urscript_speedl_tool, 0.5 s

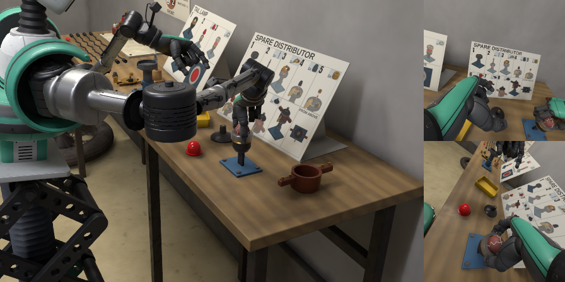R 86 546 1201, 2 100 -2, -11 2 99, 51, tips 16 13 124, 24 79 125, 7 79 125, -10 41 57, -22 41 52. L -41 428 1401, 55 66 -51, -68 0 -73, 49, tips 15 -3 125, 15 -91 125, 6 -43 74, -10 -40 66, -22 -39 60. Base. Camera 646, 1 43 90, 100 -1 0

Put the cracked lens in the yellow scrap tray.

speedl(in_tool([-0.001, 0.000, 0.000, -0.03, -0.01, -2.06]), a=5) # right
rq_move(159) # right
set_thumb([0.000, 0.000, 0.000]) # right
set_index([0.000, 0.000, 0.000]) # right
set_middle([0.000, 0.000, 0.000]) # right
set_ring([-0.002, 0.001, -0.002]) # right
set_little([-0.001, 0.003, -0.003]) # right
speedl(in_tool([0.000, 0.000, 0.000, 0.00, 0.00, 0.00]), a=5) # left
rq_move(127) # left
set_thumb([0.000, 0.000, 0.000]) # left
set_index([0.000, 0.000, 0.000]) # left
set_middle([0.000, 0.000, 0.000]) # left
set_ring([0.000, 0.000, 0.000]) # left
set_little([0.000, 0.000, 0.000]) # left
set_base([0.000, 0.000, 0.000])
